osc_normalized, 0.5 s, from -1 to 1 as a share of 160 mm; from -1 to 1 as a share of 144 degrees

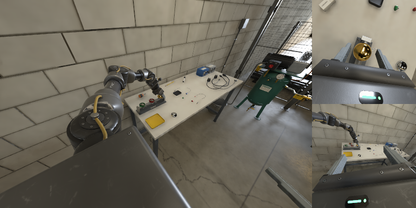R 414 -43 406, 31 95 -7, 88 -26 40, 110. L 591 678 86, 50 7 -86, 13 -99 0, 74. Camera 100 68 660, 44 61 -66, 81 -58 0

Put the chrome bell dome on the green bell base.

[0.000, 0.001, 0.000, 0.000, 0.000, 0.000, -1.00, -0.025, -0.230, 0.213, -0.002, 0.001, 0.086, -0.34]
